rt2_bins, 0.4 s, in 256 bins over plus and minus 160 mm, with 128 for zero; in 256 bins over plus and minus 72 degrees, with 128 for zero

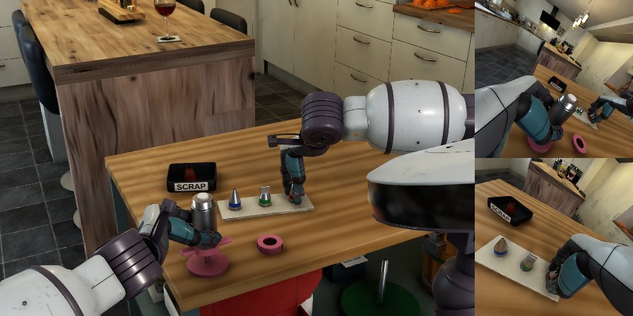R 829 -164 32, 0 0 -100, 97 -25 0, 21, tips 21 35 154, 30 76 155, 5 77 155. L 695 107 85, 22 -86 -47, -97 -25 0, 39, tips 21 -26 153, 30 -85 155, 6 -86 154. Camera -120 368 647, 83 -34 -44, -39 -92 -3

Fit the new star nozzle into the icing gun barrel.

0 128 128 128 128 128 128 243 128 131 128 128 126 128 128 127 128 128 128 128 128 128 128 204 128 128 128 128 128 128 128 128 128
